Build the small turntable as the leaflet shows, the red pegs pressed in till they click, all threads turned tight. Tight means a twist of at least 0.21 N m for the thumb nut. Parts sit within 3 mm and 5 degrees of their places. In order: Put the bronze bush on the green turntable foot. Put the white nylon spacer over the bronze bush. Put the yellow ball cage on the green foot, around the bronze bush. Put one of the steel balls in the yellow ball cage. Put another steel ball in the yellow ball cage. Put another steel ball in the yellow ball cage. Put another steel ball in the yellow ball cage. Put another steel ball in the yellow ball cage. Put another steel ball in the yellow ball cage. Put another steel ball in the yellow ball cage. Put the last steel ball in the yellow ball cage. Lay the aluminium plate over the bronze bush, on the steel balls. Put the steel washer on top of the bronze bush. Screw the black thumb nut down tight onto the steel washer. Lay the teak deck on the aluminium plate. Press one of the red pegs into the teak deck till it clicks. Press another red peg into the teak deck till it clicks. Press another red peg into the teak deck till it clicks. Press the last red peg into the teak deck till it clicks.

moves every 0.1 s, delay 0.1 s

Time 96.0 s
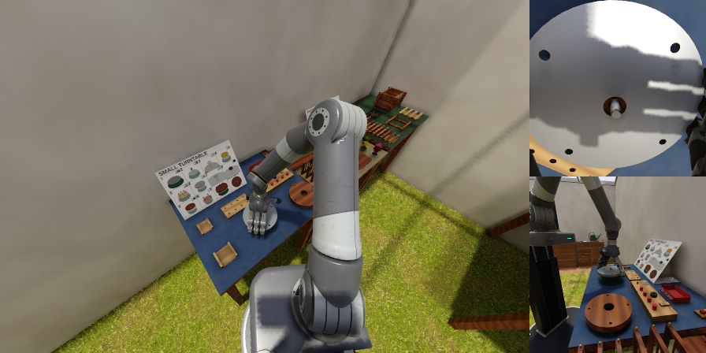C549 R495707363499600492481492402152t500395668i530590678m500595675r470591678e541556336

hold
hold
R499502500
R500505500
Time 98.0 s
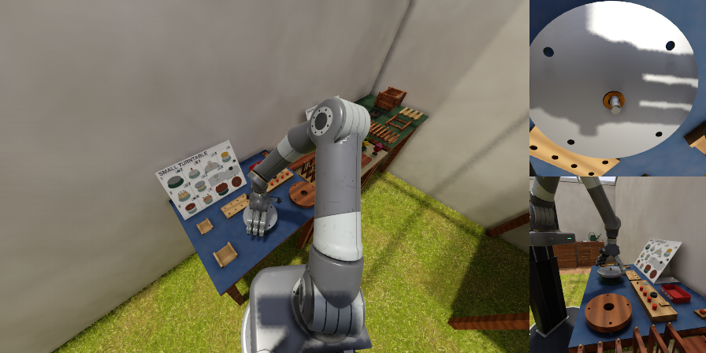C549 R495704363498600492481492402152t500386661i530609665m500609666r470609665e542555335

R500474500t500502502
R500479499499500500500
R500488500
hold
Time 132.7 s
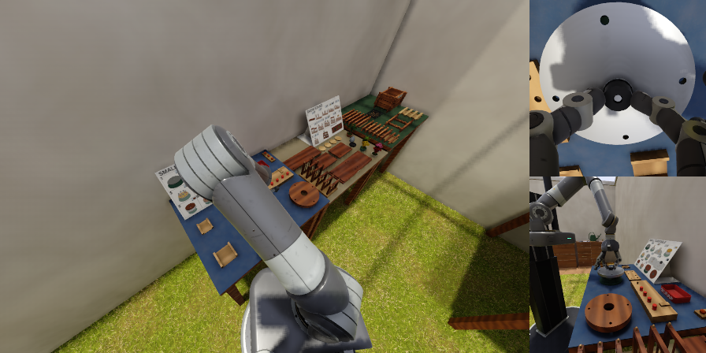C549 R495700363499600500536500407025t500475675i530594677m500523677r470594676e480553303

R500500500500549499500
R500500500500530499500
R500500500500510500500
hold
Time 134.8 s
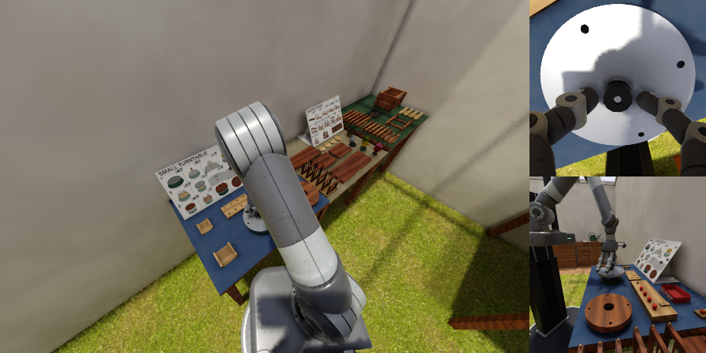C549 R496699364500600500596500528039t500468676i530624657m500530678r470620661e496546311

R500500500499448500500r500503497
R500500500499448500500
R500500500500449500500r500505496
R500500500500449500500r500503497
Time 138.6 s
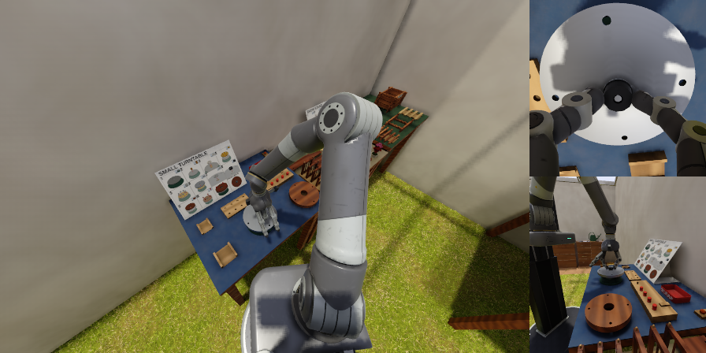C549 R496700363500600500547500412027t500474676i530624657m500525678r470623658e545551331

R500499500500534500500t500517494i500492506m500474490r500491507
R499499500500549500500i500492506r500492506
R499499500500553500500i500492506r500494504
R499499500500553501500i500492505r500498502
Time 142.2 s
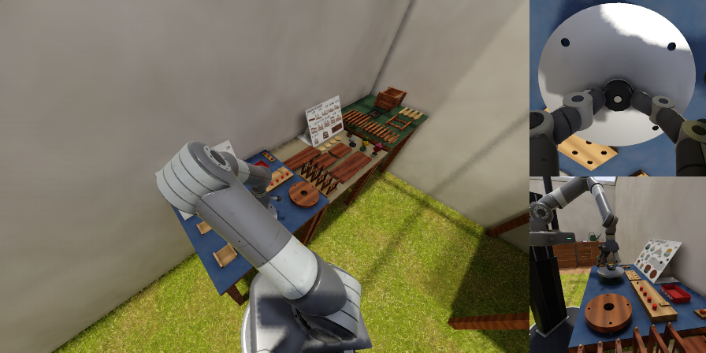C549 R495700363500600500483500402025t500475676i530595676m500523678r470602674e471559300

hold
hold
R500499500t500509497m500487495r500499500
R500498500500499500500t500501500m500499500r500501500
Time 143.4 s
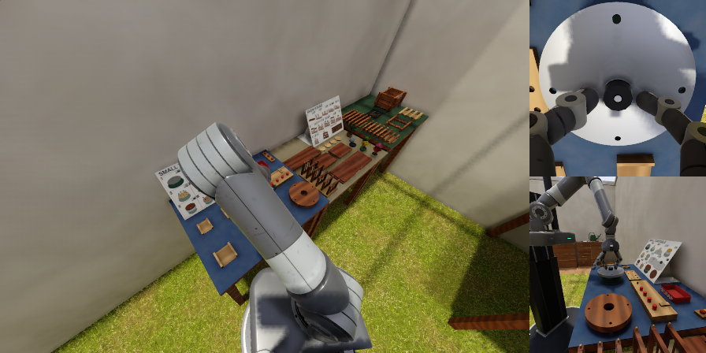C549 R495700363500600500566500425039t500467676i530611668m500530678r470614666e482553304

R501499500499450500500i500511491r500509492
R500500500499450500500
R500500501500450500500i500504497r500503497
R500500501500449501500
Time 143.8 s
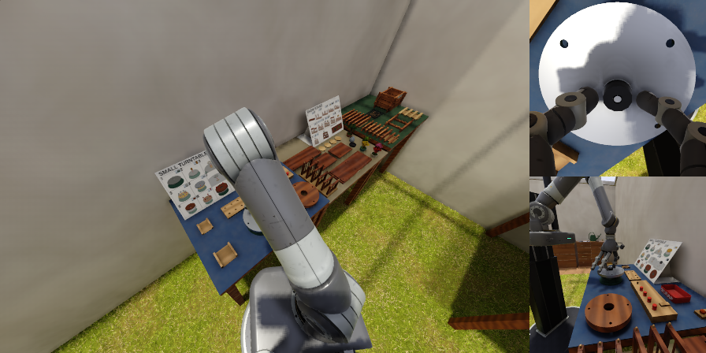C549 R496700363500600500600500493040t500467676i530623658m500530678r470623658e491548309

R500500500500449501500r500501499
R500500500500450500500
R500499500500450500500
R500500500500450500500
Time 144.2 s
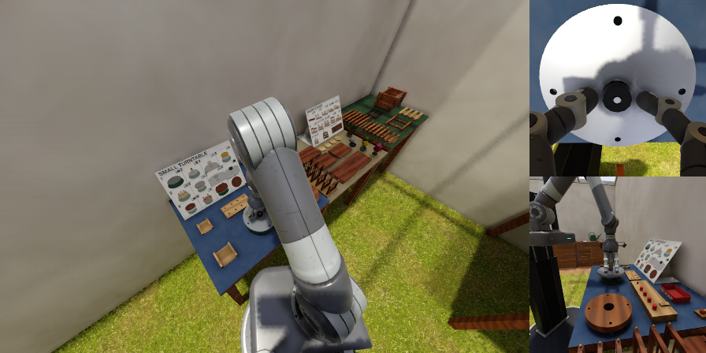C549 R496700364500600501568500573040t500467676i530625657m500530678r470624657e503545314

R500500500500450500500
R500500500499449500500
R500500500499450500500
R500500500500450500500
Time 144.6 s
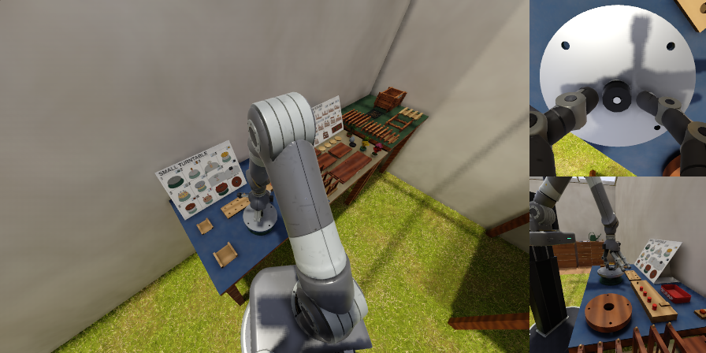C549 R495700364500600500506500600040t500467676i530625657m500530678r470624657e508545317

R500500500500450500500
R500500499500450500500
R500500500500450500500
R500500500500450500500
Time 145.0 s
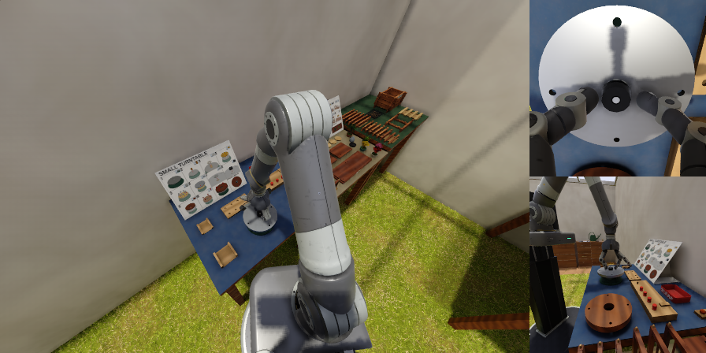C549 R495700364500600501433500575040t500467676i530625657m500530678r470624657e516545320

R500500500499450500500
R500500499499450500500
R500500500500449500500
R500500500500449500500
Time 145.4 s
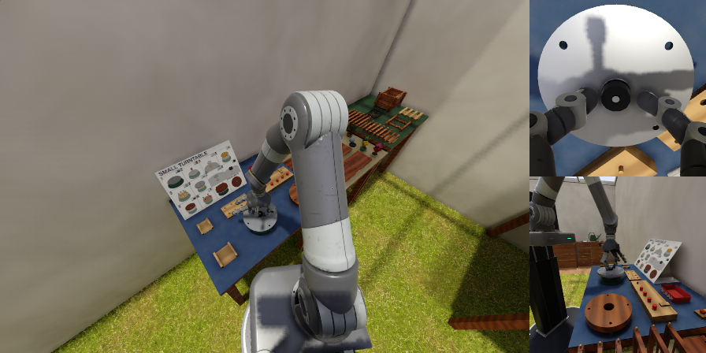C549 R495700363500600500400500495040t500467676i530625657m500530678r470624657e525546324

R500500500500450500500
R501500500500450500500
R501500499500450500500
R500500499500450500500
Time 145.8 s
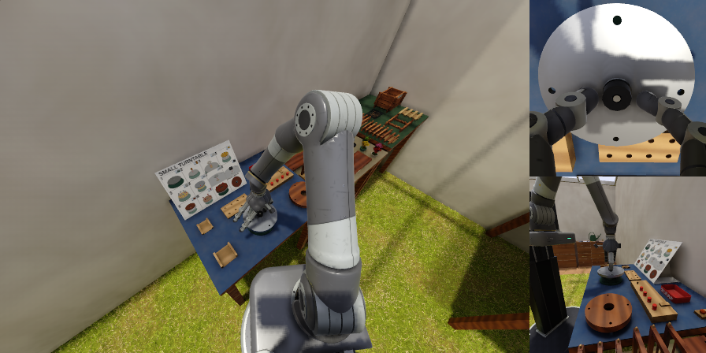C549 R495700363500600500426500433040t500467676i530625657m500530678r470624657e531547326

R500500500500449500500
R500500500500453500500
R500500500500472500500
R500500500500491500500
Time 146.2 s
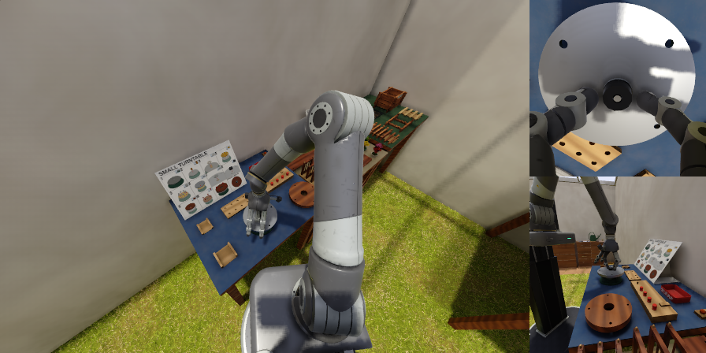C549 R495700363500600501488501401040t500467676i530625657m500530678r470624657e539549329

hold
hold
Rt500504500m500495500
Rt500505500m500494500
Rt500505500
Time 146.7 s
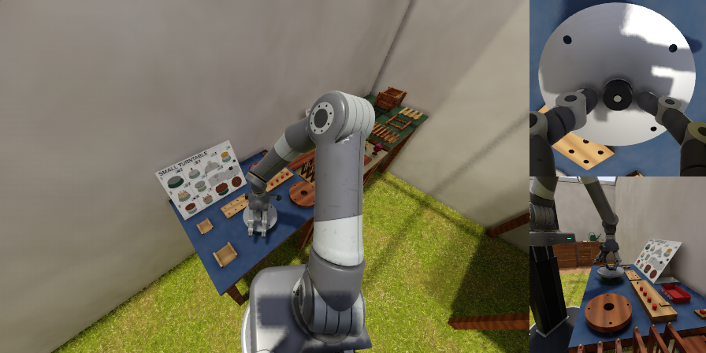C549 R495700363500600501491501400038t500468676i530625657m500529678r470624657e539549329

Rt500505500m500494500
Rt500505500m500494500
Rt500502500m500499500
Rt500510497i500498502m500483494r500498503
Rt500521492i500495505m500468485r500495504
R500500500500504500500t500529487i500492507m500456476r500493506
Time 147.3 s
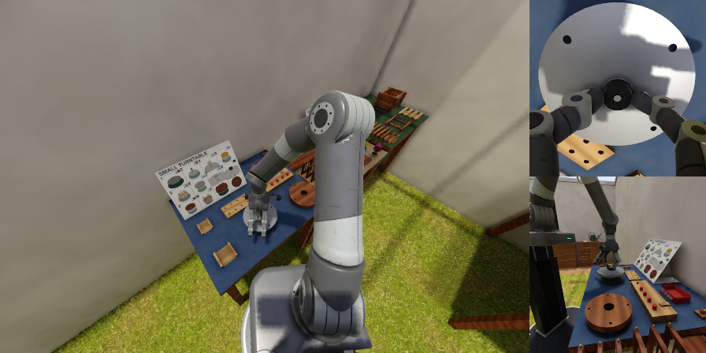C549 R495700363500600501491501400027t500473676i530625657m500524679r470624657e539549329

R500500500500523500500i500492507m500458477r500492506
R500500500500543500500t500529487i500492506m500457477r500492506
R500500500500551500500i500491506r500492506
R500500500500552500500i500493505r500492505
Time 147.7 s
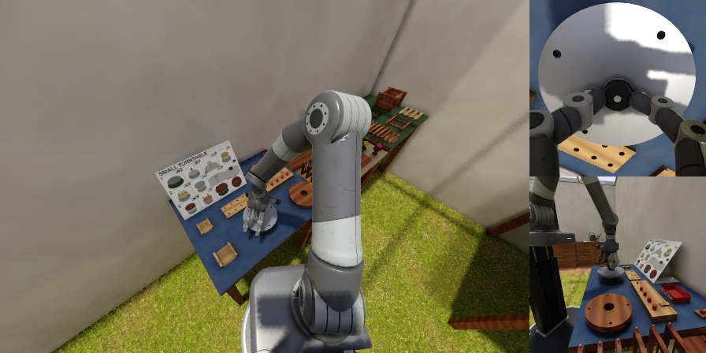C549 R495700363500600500458501409024t500475675i530616665m500522678r470616664e536548328

R500500500500553500500i500492505r500492505
R499500500500553501500i500492505r500492505
R499500500500553501500i500494503r500492505
R499500500500552500500i500495503r500492504
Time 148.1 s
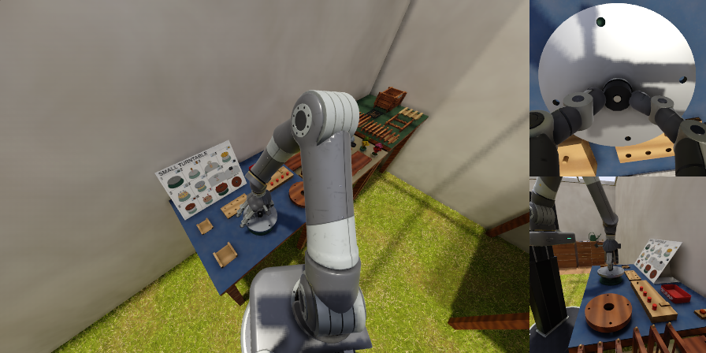C549 R495700364500600500405500469024t500475675i530606671m500522678r470606670e529546325

R499500500499552500500i500496502r500491504
R499500500500553500500i500496502
R499500500500553500500
R499500500500552500500
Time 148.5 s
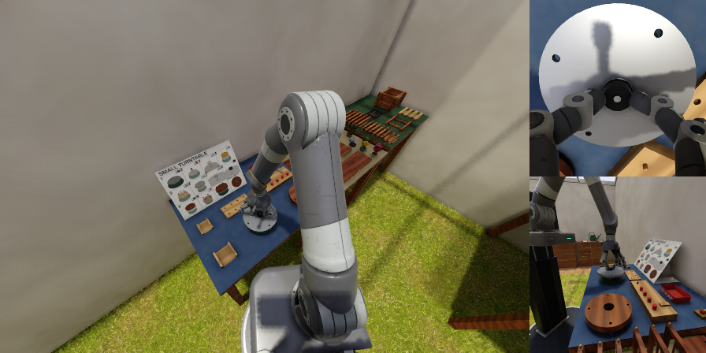C549 R495700364500600500412500548024t500475675i530600674m500522678r470596675e521545323

R499500500500552500500i500497501r500499501
R499500500500552500500
R499500500501552500500
R499500500501553500500i500498501
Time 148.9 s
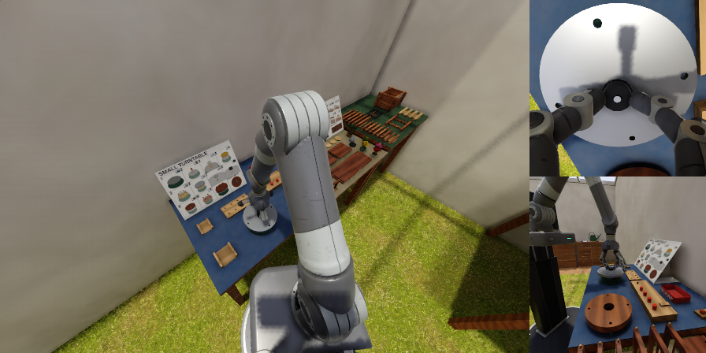C549 R496700364500600500474500597024t500475675i530596676m500522678r470595676e514545320

R499500500500553500500e478502490
R499500501500552500500
R499500501500552500500
R499500501500553500500
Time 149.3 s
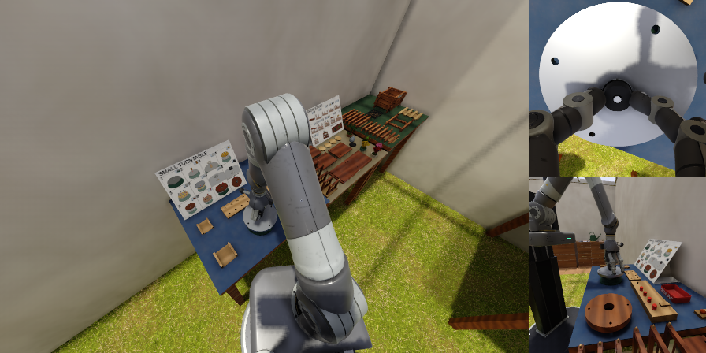C549 R496700363500600500553500585024t500475675i530595676m500522678r470595676e505545316

R499500501501553500500
R499500501501552499500
R499500501500552500500
R499500501500553500500
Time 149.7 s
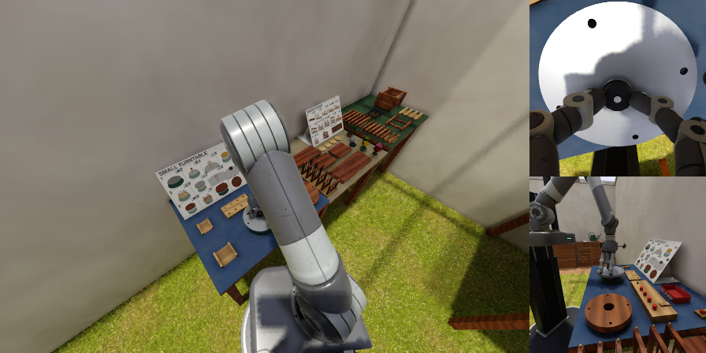C549 R496700363500600500598500520024t500475675i530595677m500522678r470595676e496547312

R500500501500553500500
R500500501500549499500
R500500501500530499500
hold
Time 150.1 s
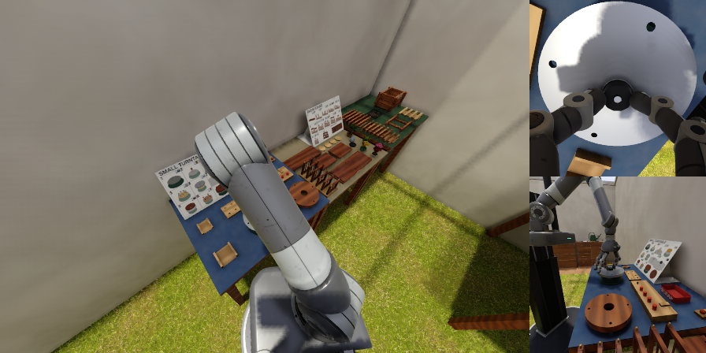C549 R496700363500600500583500444024t500475675i530595677m500522678r470595676e486551307

hold
hold
R500500501500506500500
R500500501500510500500
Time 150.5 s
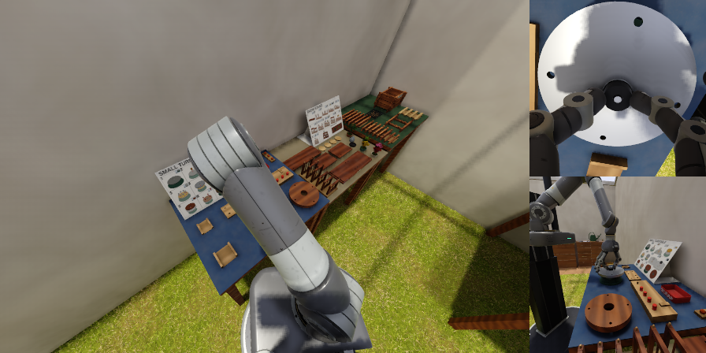C549 R495700363500600500578500437024t500475675i530595677m500522678r470595676e485551307

R500500501500507500500
R500500501500503500500
hold
hold
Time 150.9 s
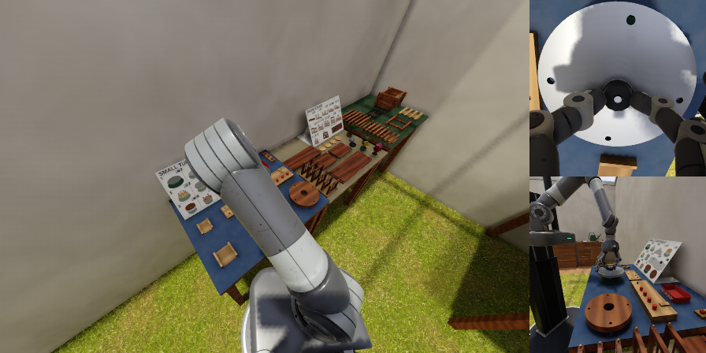C549 R495700363500600500571500430024t500475675i530595677m500523678r470595676e484552306

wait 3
R500500501500506500500
R500500500500511500500
R500500500500508500500
hold
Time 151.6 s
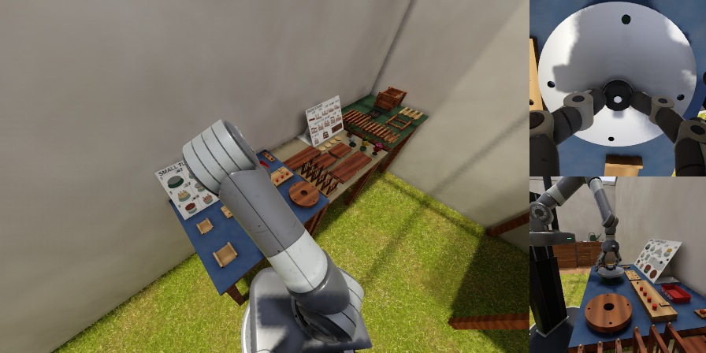C549 R495700363500600500566500424024t500475675i530595677m500523678r470595676e483552305

hold
Rt500515495m500476491
Rt500501500m500499500
Rt500498500m500501500
Rt500497500m500502500
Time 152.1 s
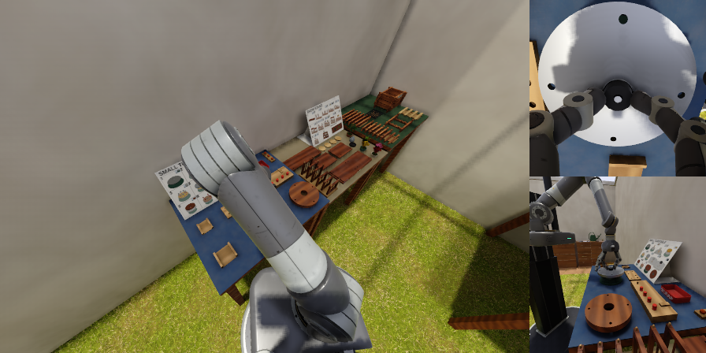C549 R495700363500600500564500423025t500475675i530595677m500524679r470595676e483552305

R501500500500501500500t500496499m500502499
R501499500t500494500i500509496m500506499r500509496
R500491500t500494500i500517491r500519490
R501483501t500497501i500521487m500504500r500523486
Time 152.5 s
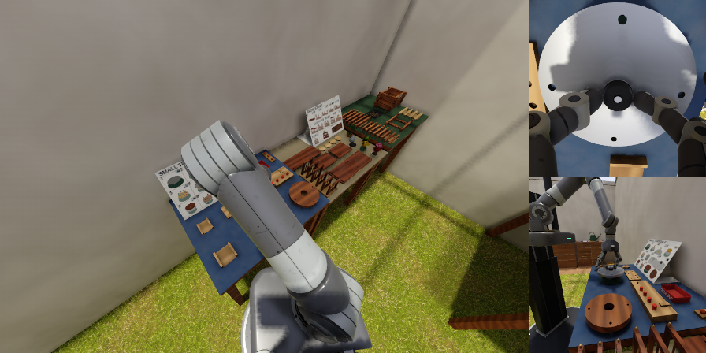C549 R496700363500600500563500423033t500471675i530596676m500527678r470596676e483552305

R506481503i500518487m500501500r500518487
R512484507500497500500i500512491
R517489510499479500500i500509493r500507494
R519493512499461499500r500505496
